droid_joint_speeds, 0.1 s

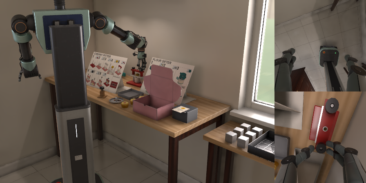R joints 15 57 54 54 -84 23, 407 -680 151, 0 0 -100, 62 -79 0, 30, tips 0 -24 146, 12 23 147, -12 23 147. L joints 13 -5 101 -5 -114 89, 472 211 159, 0 0 -100, 0 -100 0, 126, tips 0 75 145, 12 -74 147, -12 -74 147. Torso joints 901. Base. Camera -1878 270 796, 88 -35 -32, -37 -93 -1

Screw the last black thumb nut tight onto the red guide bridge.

[0.05, -0.02, -0.06, -0.02, -0.02, -2.15, 0.76, 0.000, 0.000, 0.000, 0.000, 0.000, 0.000, 0.000, 0.000, 0.000, 0.00, 0.00, 0.00, 0.00, 0.00, 0.00, 0.00, 0.000, 0.000, 0.000, 0.000, 0.000, 0.000, 0.000, 0.000, 0.000, 0.000, 0.000, 0.000, 0.00]
